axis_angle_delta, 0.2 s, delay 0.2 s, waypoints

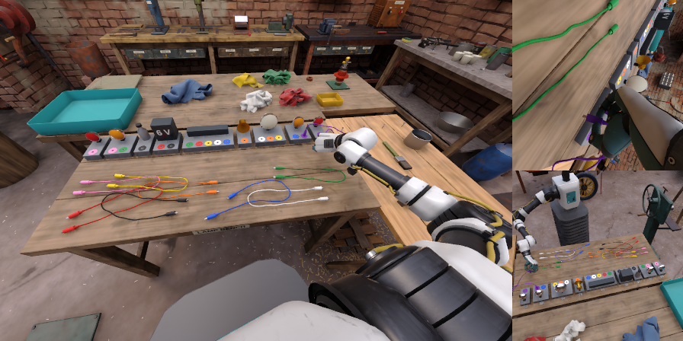R 500 -557 869, 52 -60 -61, 55 78 -29, 3, tips 17 33 107, 18 57 108, 7 45 63, -10 43 56, -22 42 51. Base. Camera 98 -37 1391, 57 -27 -77, -39 -92 2

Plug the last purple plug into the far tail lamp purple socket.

position: 8.4 -7.0 0.7; rotation: 0.08 -0.92 -0.39 18.9; gripper: 0.1; thumb: 0.1 1.1 -0.5; index: 0.2 -1.1 -0.6; middle: 0.0 0.0 0.0; ring: 0.0 -0.1 0.1; little: 0.1 -0.1 0.1
base: 0.0 0.0 0.0
